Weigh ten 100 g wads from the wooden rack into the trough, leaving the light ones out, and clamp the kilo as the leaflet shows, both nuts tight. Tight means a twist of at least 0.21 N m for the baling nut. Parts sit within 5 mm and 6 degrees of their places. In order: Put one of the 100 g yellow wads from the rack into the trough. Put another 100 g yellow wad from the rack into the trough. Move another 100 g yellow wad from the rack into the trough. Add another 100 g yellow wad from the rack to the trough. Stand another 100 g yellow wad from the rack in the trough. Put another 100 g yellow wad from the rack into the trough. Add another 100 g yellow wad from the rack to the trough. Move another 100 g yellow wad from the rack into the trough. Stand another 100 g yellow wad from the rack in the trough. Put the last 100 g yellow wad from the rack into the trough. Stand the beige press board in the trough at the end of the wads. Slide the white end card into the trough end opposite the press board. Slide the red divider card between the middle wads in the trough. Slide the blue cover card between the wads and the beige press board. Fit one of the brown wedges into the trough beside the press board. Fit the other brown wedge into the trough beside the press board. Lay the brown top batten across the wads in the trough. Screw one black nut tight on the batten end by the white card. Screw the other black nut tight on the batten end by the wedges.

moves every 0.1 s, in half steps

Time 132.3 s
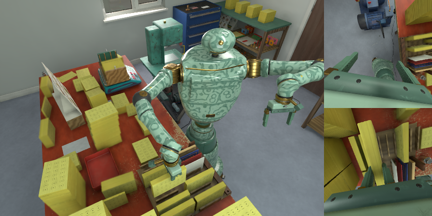C543 R502720368500600499454501589024e469655432 L635691415501597476400500495110e695644467

R509436573499478502500
R508440581499476502500
R509442584499476504500
R511444584499476504500
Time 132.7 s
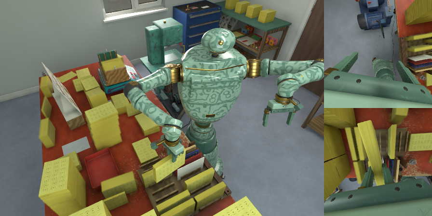C543 R504707384498600496439502579024e458647441 L635691415501597476400500495110e695644467

R510444586499476502500
R509444585499474502500
R509444584501474503500
R511444584501476503500
